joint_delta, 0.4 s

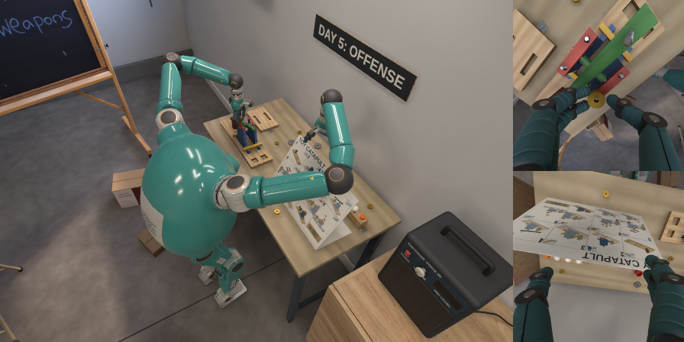R joints 110 73 -66 98 111 -106 -36, 453 -239 339, 0 0 -100, 0 100 0, 126, tips 0 -75 146, 12 74 147, -12 74 147. L joints 115 84 -101 117 -77 74 -97, 425 278 177, 3 1 -100, -86 -50 -3, 23, tips 0 20 145, 12 -20 147, -12 -20 146. Torso joints 461. Base. Camera -309 -760 1204, 42 51 -75, 77 -64 -1

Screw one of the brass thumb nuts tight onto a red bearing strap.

Rm500500500 L500500500500500500501482t500493499i500507499m500506499 B500500500
